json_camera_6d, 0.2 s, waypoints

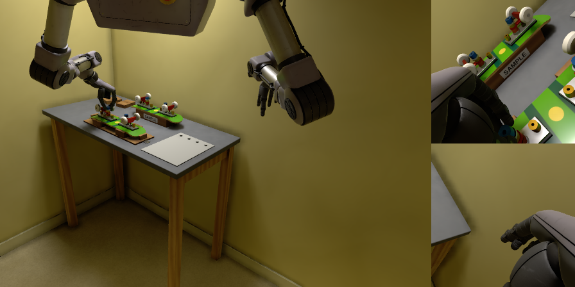R 179 -136 1127, -9 90 43, 10 -42 90, 96, tips 15 -12 123, 26 105 124, 5 106 125, -16 106 122, -40 102 103. L -504 -173 1369, -10 90 43, -72 24 -66, 11, tips 15 -34 124, 21 -59 126, 5 -60 125, -12 -41 58, -27 -38 54. Base. Camera 1348, 8 -90 -43
{"right": {"position": [0.179, -0.136, 1.127], "rotation": [-0.992, -0.118, 0.051, 0.097, -0.419, 0.903], "gripper": 0.096, "thumb": [0.015, -0.012, 0.123], "index": [0.026, 0.105, 0.124], "middle": [0.005, 0.106, 0.125], "ring": [-0.016, 0.106, 0.122], "little": [-0.040, 0.102, 0.103]}, "left": {"position": [-0.504, -0.173, 1.369], "rotation": [0.691, 0.369, -0.621, -0.716, 0.236, -0.657], "gripper": 0.011, "thumb": [0.015, -0.034, 0.124], "index": [0.021, -0.059, 0.126], "middle": [0.005, -0.060, 0.125], "ring": [-0.012, -0.041, 0.058], "little": [-0.027, -0.038, 0.054]}, "base": [0.000, 0.000, 0.000]}

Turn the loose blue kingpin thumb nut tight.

{"right": {"position": [0.179, -0.136, 1.126], "rotation": [-0.992, -0.117, 0.052, 0.097, -0.418, 0.903], "gripper": 0.096, "thumb": [0.015, -0.012, 0.123], "index": [0.026, 0.105, 0.124], "middle": [0.005, 0.106, 0.125], "ring": [-0.016, 0.106, 0.122], "little": [-0.040, 0.102, 0.103]}, "left": {"position": [-0.505, -0.174, 1.369], "rotation": [0.592, 0.394, -0.703, -0.801, 0.193, -0.567], "gripper": 0.000, "thumb": [0.015, -0.045, 0.120], "index": [0.021, -0.052, 0.123], "middle": [0.005, -0.055, 0.123], "ring": [-0.011, -0.041, 0.057], "little": [-0.027, -0.039, 0.052]}, "base": [0.000, 0.000, 0.000]}
